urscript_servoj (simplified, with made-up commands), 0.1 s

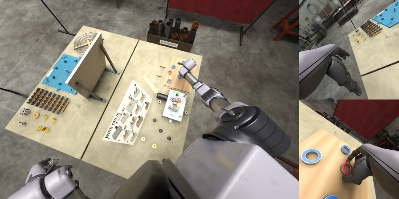R joints 7 35 58 1 -52 69, 414 -674 23, 0 0 -100, 34 -94 0, 23, tips 15 20 125, 23 72 126, 5 43 74, -11 40 66, -27 38 59. L joints -3 29 140 3 -109 49, 380 393 288, 0 0 -100, -78 -63 0, 96, tips 15 12 123, 26 -105 124, 5 -106 125, -16 -106 122, -40 -102 103. Torso joints 637. Base. Camera 199 -34 842, 24 -21 -95, -66 -75 0
right: servoj([0.1222, 0.6136, 1.0197, 0.0092, -0.9093, 1.2124])
right: rq_move(194)
right: set_thumb([0.015, 0.020, 0.125])
right: set_index([0.023, 0.072, 0.126])
right: set_middle([0.005, 0.043, 0.074])
right: set_ring([-0.011, 0.040, 0.066])
right: set_little([-0.027, 0.038, 0.059])
left: servoj([-0.0558, 0.5033, 2.4423, 0.0452, -1.9059, 0.8584])
left: rq_move(0)
left: set_thumb([0.015, 0.012, 0.123])
left: set_index([0.026, -0.105, 0.124])
left: set_middle([0.005, -0.106, 0.125])
left: set_ring([-0.016, -0.106, 0.122])
left: set_little([-0.040, -0.102, 0.103])
set_torso([0.637])
set_base([0.000, 0.000, 0.0000])

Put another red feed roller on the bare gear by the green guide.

right: servoj([0.1224, 0.6129, 1.0187, 0.0099, -0.9093, 1.2114])
right: rq_move(236)
right: set_thumb([0.016, 0.029, 0.123])
right: set_index([0.022, 0.064, 0.124])
right: set_middle([0.005, 0.043, 0.072])
right: set_ring([-0.011, 0.040, 0.064])
left: servoj([-0.0560, 0.5043, 2.4426, 0.0461, -1.9061, 0.8594])
